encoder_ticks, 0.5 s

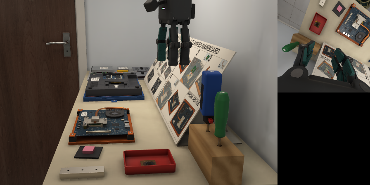R joints 135 11 57 73 -41 -87 17, 789 47 256, -1 0 -100, -51 86 1, 64. Torso joints 425. Base. Camera 874 -703 365, -22 94 -26, 97 22 0
3588,2173,2698,2880,1579,1057,2239,64,425,0,0,2048

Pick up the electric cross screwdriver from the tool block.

3544,2129,2651,2727,1590,1027,2318,67,425,0,0,2048
